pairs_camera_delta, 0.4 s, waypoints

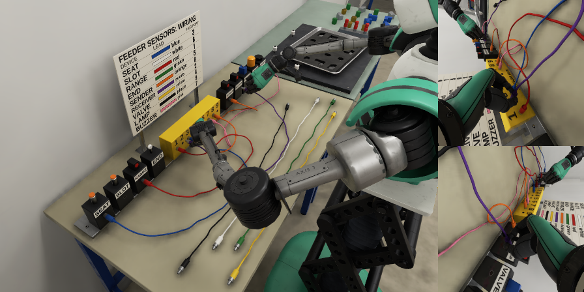R 131 -244 1363, -53 21 82, -53 68 -51, 2, tips 16 35 124, 16 60 125, 7 45 63, -10 43 56, -22 42 51. L -86 -11 1115, -56 35 75, -58 48 -66, 3, tips 16 -35 124, 16 -60 125, 6 -45 63, -10 -43 56, -22 -42 51. Base. Camera 840, -1 -73 -69

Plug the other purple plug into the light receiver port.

R: position x=-7 y=+11 z=+18 rotation rx=+0.0 ry=+0.2 rz=+0.0 grip=-2 thumb thumb_x=+1 thumb_y=+7 thumb_z=-2 index index_x=+1 index_y=-7 index_z=-2 ring ring_x=+0 ring_y=+0 ring_z=+0 little little_x=+0 little_y=+0 little_z=+0 | L: position x=-5 y=+12 z=+18 rotation rx=+0.0 ry=+0.3 rz=-0.4 grip=-3 thumb thumb_x=+1 thumb_y=-7 thumb_z=-2 index index_x=+1 index_y=+7 index_z=-2 middle middle_x=+0 middle_y=+0 middle_z=+0 ring ring_x=+0 ring_y=+1 ring_z=+0 little little_x=+1 little_y=+1 little_z=+1 | base forward=+0 left=+0 turn_left=+0.0
